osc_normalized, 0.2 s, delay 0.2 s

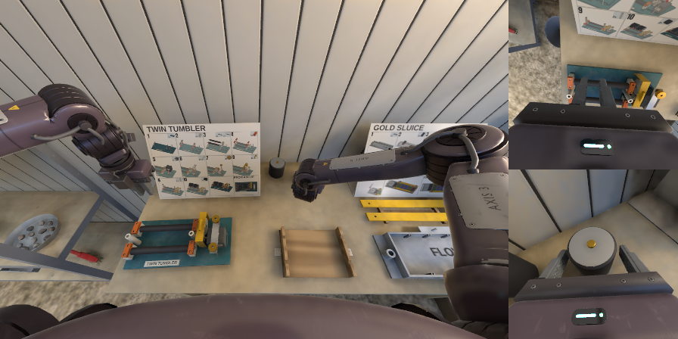R 585 -245 42, 72 -38 -57, -47 -89 0, 92. L 421 339 178, 0 0 -100, 5 -100 0, 20. Base. Head 0 50. Camera 133 1 627, 64 0 -77, 0 -100 0

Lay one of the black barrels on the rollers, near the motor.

[0.002, 0.002, -0.006, 0.000, 0.000, 0.000, 0.06, 0.000, 0.000, 0.000, 0.000, 0.000, 0.000, 0.64, 0.000, 0.000, 0.000, 0.000, 0.000]
